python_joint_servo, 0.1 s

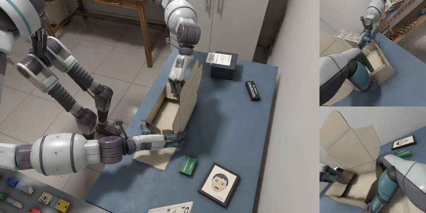R joints 52 61 -44 102 108 -23 21, 696 -210 33, -3 88 -47, 100 0 -5, 119, tips 20 -30 142, 30 146 142, 7 146 144. L joints 86 37 -68 101 85 -58 -39, 694 -16 55, 13 -9 -99, -1 100 -9, 18, tips 21 -30 152, 23 -83 154, 9 -54 88. Torso joints 433. Base. Camera 973 -712 881, -31 55 -78, 91 40 -8
right.servo_j([0.902, 1.062, -0.766, 1.789, 1.890, -0.410, 0.371])
right.gripper.move(0.119)
right.move_thumb(0.020, -0.030, 0.142)
right.move_index(0.030, 0.146, 0.142)
right.move_middle(0.007, 0.146, 0.144)
left.servo_j([1.498, 0.645, -1.179, 1.758, 1.475, -1.005, -0.678])
left.gripper.move(0.018)
left.move_thumb(0.021, -0.030, 0.152)
left.move_index(0.023, -0.083, 0.154)
left.move_middle(0.009, -0.054, 0.088)
torso.move(0.433)
base.move(0.000, 0.000, 0.000)

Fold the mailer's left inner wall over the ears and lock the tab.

right.servo_j([0.903, 1.062, -0.767, 1.789, 1.888, -0.410, 0.372])
right.move_thumb(0.022, -0.029, 0.142)
right.move_index(0.030, 0.145, 0.142)
right.move_middle(0.007, 0.146, 0.145)
left.servo_j([1.541, 0.614, -1.234, 1.753, 1.377, -1.078, -0.586])
left.gripper.move(0.001)
left.move_thumb(0.022, -0.036, 0.152)
left.move_index(0.023, -0.080, 0.154)
left.move_middle(0.008, -0.054, 0.088)
